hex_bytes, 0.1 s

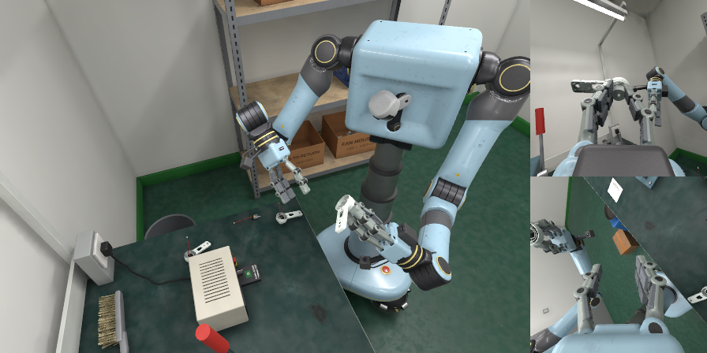R 35 606 543, 45 67 -59, -63 71 32, 56. L 141 519 416, -73 -59 33, 25 22 94, 19. Camera 942, -5 70 71, 100 8 0

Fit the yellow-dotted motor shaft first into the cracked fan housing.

7CD8FD80B776800890ACA82F78A82685D802828E67
